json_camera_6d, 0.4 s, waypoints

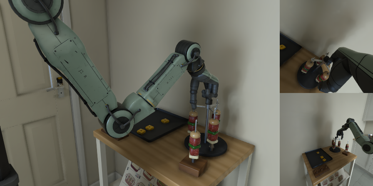R 257 40 965, 2 95 32, 79 -21 57, 45, tips 19 12 149, 18 99 150, 8 53 90, -14 48 79. Base. Camera 584, -1 -95 -32
{"arm": {"position": [0.257, 0.040, 0.965], "rotation": [-0.610, -0.246, 0.753, 0.792, -0.210, 0.573], "gripper": 0.045, "thumb": [0.019, 0.012, 0.149], "index": [0.018, 0.099, 0.150], "middle": [0.008, 0.053, 0.090], "ring": [-0.014, 0.048, 0.079]}, "base": [0.000, 0.000, 0.000]}

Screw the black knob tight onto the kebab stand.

{"arm": {"position": [0.256, 0.030, 1.002], "rotation": [-0.610, -0.244, 0.754, 0.792, -0.205, 0.575], "gripper": 0.045, "thumb": [0.019, 0.012, 0.149], "index": [0.019, 0.100, 0.150], "middle": [0.008, 0.052, 0.089], "ring": [-0.014, 0.048, 0.080]}, "base": [0.000, 0.000, 0.001]}
